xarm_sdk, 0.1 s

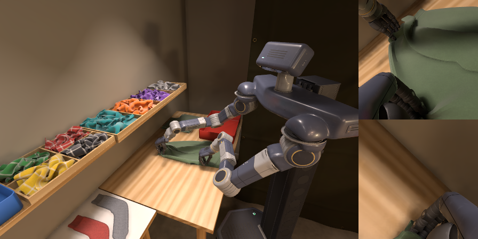R 585 -368 21, 0 0 -100, 92 -38 0, 4, tips 15 33 124, 20 52 126, 3 52 126, -13 48 122, -27 49 109. L 303 -217 19, 0 0 -100, -87 50 0, 1, tips 14 -36 125, 21 -52 126, 1 -51 125, -13 -47 121, -28 -49 109. Base. Camera 525 676 801, -7 -89 -46, -99 11 -6
right.set_servo_cartesian([585.4, -368.2, 21.1, 179.8, 0.0, 67.5])
right.set_gripper_position(36)
right.move_thumb(15.0, 33.1, 124.3)
right.move_index(20.3, 52.4, 126.1)
right.move_middle(3.1, 51.9, 126.1)
right.move_ring(-12.7, 47.7, 122.4)
right.move_little(-27.2, 49.1, 109.4)
left.set_servo_cartesian([302.9, -217.0, 18.7, 179.9, 0.1, -119.7])
left.set_gripper_position(6)
left.move_thumb(13.8, -35.9, 124.9)
left.move_index(21.4, -51.7, 125.7)
left.move_middle(1.2, -51.4, 125.2)
left.move_ring(-12.9, -47.0, 121.2)
left.move_little(-28.0, -49.2, 109.3)
base.move(0.0, 0.0, 0.0)

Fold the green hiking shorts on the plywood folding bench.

right.set_servo_cartesian([584.7, -368.0, 17.3, 180.1, 0.0, 67.4])
right.set_gripper_position(0)
right.move_thumb(21.4, 77.6, 100.2)
right.move_index(18.3, 25.1, 112.1)
right.move_middle(5.3, 36.2, 118.3)
right.move_ring(-12.5, 46.7, 121.9)
right.move_little(-27.2, 49.5, 109.3)
left.set_servo_cartesian([303.3, -216.9, 16.0, 179.8, 0.2, -119.6])
left.set_gripper_position(0)
left.move_thumb(21.4, -81.3, 98.5)
left.move_index(18.2, -26.6, 112.6)
left.move_middle(4.7, -39.3, 118.7)
left.move_ring(-12.8, -46.8, 121.1)
left.move_little(-27.9, -49.1, 109.3)
base.move(0.2, 0.1, 0.0)
